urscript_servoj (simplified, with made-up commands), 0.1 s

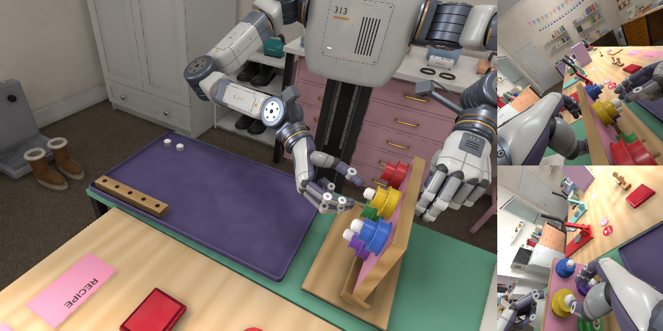R joints 56 23 -70 96 32 -31 136, 604 121 156, 7 99 -10, 90 -11 -42, 32, tips 15 23 124, 23 70 125, 6 70 125, -10 40 66, -22 40 59. L joints 111 64 -120 119 40 -43 81, 588 239 163, 28 -16 -95, -96 4 -29, 46, tips 15 -16 124, 23 -78 126, 7 -77 125, -10 -40 66, -21 -39 59. Torso joints 644. Base. Camera 1085 122 535, -73 -31 -60, -43 90 6
right: servoj([0.9817, 0.4069, -1.2160, 1.6790, 0.5621, -0.5432, 2.3755])
right: rq_move(171)
right: set_thumb([0.015, 0.023, 0.124])
right: set_index([0.023, 0.070, 0.125])
right: set_middle([0.006, 0.070, 0.125])
right: set_ring([-0.010, 0.040, 0.066])
right: set_little([-0.022, 0.040, 0.059])
left: servoj([1.9309, 1.1096, -2.0962, 2.0690, 0.7030, -0.7483, 1.4072])
left: rq_move(132)
left: set_thumb([0.015, -0.016, 0.124])
left: set_index([0.023, -0.078, 0.126])
left: set_middle([0.007, -0.077, 0.125])
left: set_ring([-0.010, -0.040, 0.066])
left: set_little([-0.021, -0.039, 0.059])
set_torso([0.644])
set_base([0.000, 0.000, 0.0000])

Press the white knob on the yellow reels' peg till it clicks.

right: servoj([0.9960, 0.3929, -1.2281, 1.6260, 0.5916, -0.5091, 2.3499])
right: rq_move(170)
right: set_index([0.024, 0.071, 0.126])
right: set_ring([-0.010, 0.040, 0.065])
right: set_little([-0.021, 0.039, 0.060])
left: servoj([1.9311, 1.1090, -2.0961, 2.0700, 0.7023, -0.7495, 1.4075])
left: rq_move(131)
left: set_thumb([0.015, -0.015, 0.125])
